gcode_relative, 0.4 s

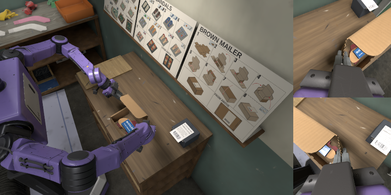R 579 -201 972, 31 53 -79, 86 -52 -1, 6. L 524 36 973, 51 -35 -79, -55 -84 1, 6. Base. Camera 375 -688 1884, 24 57 -78, 92 -40 -1

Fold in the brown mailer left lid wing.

T1 G91 G1 X-11.4 Y13.4 Z0.5 A0.2 B-0.2 C-26.6 S0.2
T2 G91 G1 X-3.9 Y-16.7 Z-0.4 A0.5 B-0.1 C27.0 S0.5
